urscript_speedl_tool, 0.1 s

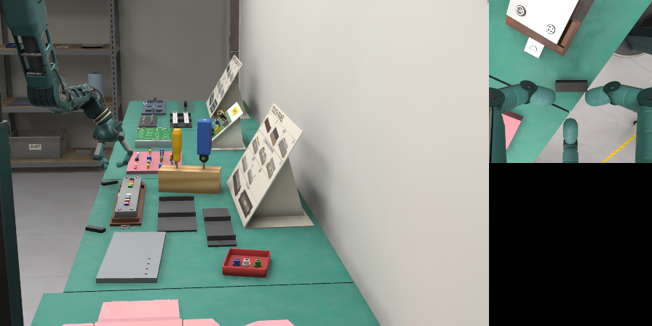R -425 581 2081, 0 100 0, -99 0 -10, 39, tips 0 -28 137, 24 14 137, -24 14 136. Base. Camera 638, 0 26 97, 100 -1 0

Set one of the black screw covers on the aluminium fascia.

speedl(in_tool([0.007, 0.006, 0.090, 0.00, 0.00, 0.00]), a=5)
rq_move(187)
set_thumb([0.000, 0.000, 0.000])
set_index([0.000, 0.000, 0.000])
set_middle([0.000, 0.000, 0.000])
set_base([0.000, 0.000, 0.00])
